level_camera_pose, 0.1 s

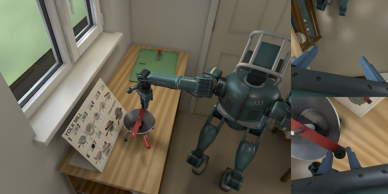R -5 906 881, 0 100 1, -50 -1 87, 36. L 493 653 491, 0 100 0, 82 0 -57, 110. Base. Camera 1054, 0 69 72, 100 0 0
R499727470500600501450499587036 L623663373500600500582500443110 B500500500

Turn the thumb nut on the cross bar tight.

R499727470499600501416499555036
